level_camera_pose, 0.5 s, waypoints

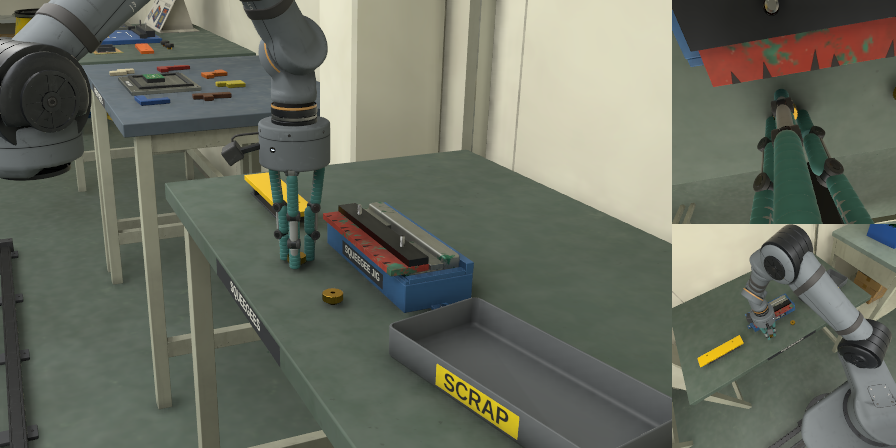R -57 449 1094, 0 100 0, 83 0 -55, 25. Base. Camera 467, 0 35 94, 100 0 0
R486612523500600500583500445025 B500500500

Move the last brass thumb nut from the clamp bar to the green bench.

R486613523500600500584500445036
